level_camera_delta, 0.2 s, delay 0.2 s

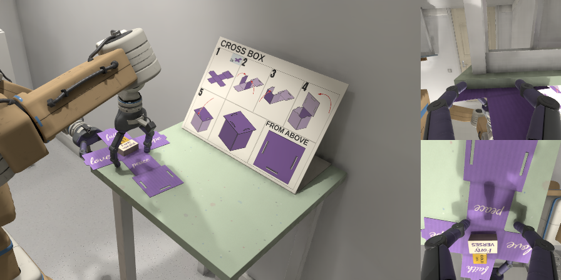R -168 638 866, 0 100 0, -69 0 -73, 81, tips 0 -47 146, 0 51 147. L -251 688 938, 73 0 -68, 68 0 73, 90, tips 0 53 146, 0 -53 147. Base. Camera 1454, 4 55 83, 100 -7 0

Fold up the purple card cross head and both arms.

R499488501501502500497t500500500i500497500 L504499506500500500501i500500500
